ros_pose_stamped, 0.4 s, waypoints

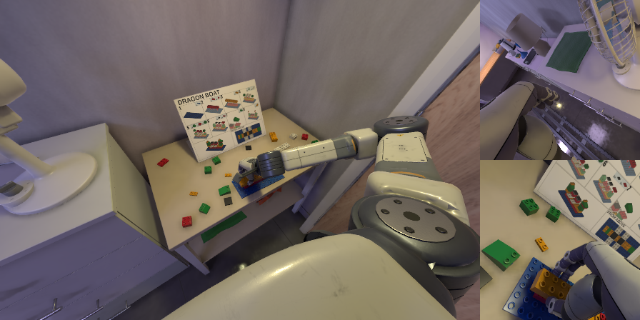R 443 -252 50, 0 0 -100, 100 -2 0, 26, tips 15 26 124, 24 66 125, 7 67 125, -10 43 56, -22 42 51. L 323 242 522, -5 4 -100, -45 -89 -2, 96, tips 15 12 123, 21 -106 124, 4 -106 125, -13 -107 122, -28 -104 102. Base. Head -29 48. Camera 118 -38 601, 58 -33 -74, -49 -87 0
right_pose: {position: {x: 0.4435, y: -0.2525, z: 0.0496}, orientation: {x: -0.715, y: -0.699, z: -0.001, w: 0.000}}
right_gripper: {position: 0.0258}
right_thumb: {thumb_x: 0.0150, thumb_y: 0.0257, thumb_z: 0.1241}
right_index: {index_x: 0.0244, index_y: 0.0664, index_z: 0.1253}
right_middle: {middle_x: 0.0070, middle_y: 0.0667, middle_z: 0.1250}
right_ring: {ring_x: -0.0103, ring_y: 0.0426, ring_z: 0.0557}
right_little: {little_x: -0.0218, little_y: 0.0416, little_z: 0.0510}
left_pose: {position: {x: 0.3227, y: 0.2421, z: 0.5217}, orientation: {x: -0.972, y: 0.233, z: 0.028, w: 0.015}}
left_gripper: {position: 0.0960}
left_thumb: {thumb_x: 0.0150, thumb_y: 0.0120, thumb_z: 0.1231}
left_index: {index_x: 0.0211, index_y: -0.1057, index_z: 0.1242}
left_middle: {middle_x: 0.0040, middle_y: -0.1062, middle_z: 0.1253}
left_ring: {ring_x: -0.0126, ring_y: -0.1069, ring_z: 0.1215}
left_little: {little_x: -0.0282, little_y: -0.1044, little_z: 0.1022}
base: {forward: 0.0000, left: 0.0000, turn_left: 0.000}
head: {pan: -0.511, tilt: 0.840}

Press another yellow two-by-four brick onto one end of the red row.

right_pose: {position: {x: 0.4451, y: -0.2523, z: 0.0475}, orientation: {x: -0.716, y: -0.698, z: -0.001, w: 0.000}}
right_gripper: {position: 0.0109}
right_thumb: {thumb_x: 0.0179, thumb_y: 0.0511, thumb_z: 0.1157}
right_index: {index_x: 0.0224, index_y: 0.0531, index_z: 0.1214}
right_middle: {middle_x: 0.0060, middle_y: 0.0537, middle_z: 0.1201}
right_ring: {ring_x: -0.0106, ring_y: 0.0421, ring_z: 0.0558}
right_little: {little_x: -0.0211, little_y: 0.0408, little_z: 0.0519}
left_pose: {position: {x: 0.3229, y: 0.2419, z: 0.5217}, orientation: {x: -0.972, y: 0.233, z: 0.029, w: 0.015}}
base: {forward: 0.0000, left: 0.0001, turn_left: 0.000}
head: {pan: -0.509, tilt: 0.840}
